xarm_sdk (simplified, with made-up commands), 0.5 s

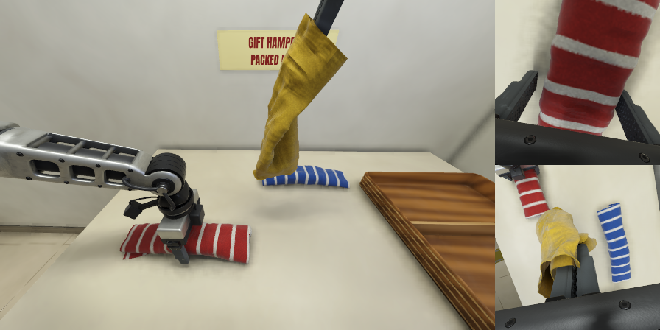R 440 -97 420, 18 25 -95, 98 -7 17, 2. L 358 143 30, 0 0 -100, 100 -3 0, 88. Base. Head 0 36. Camera 128 0 423, 81 0 -58, 0 -100 0
right.set_servo_cartesian([439.7, -97.3, 419.9, 170.0, -14.8, 88.3])
right.set_gripper_position(17)
left.set_servo_cartesian([358.4, 142.9, 30.2, 179.9, 0.1, 88.3])
left.set_gripper_position(681)
base.move(0.0, 0.0, 0.0)
head.move(-0.1, 35.6)

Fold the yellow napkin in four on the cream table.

right.set_servo_cartesian([439.7, -97.3, 420.0, 170.0, -14.8, 88.3])
right.set_gripper_position(0)
left.set_gripper_position(448)
head.move(-0.1, 35.7)
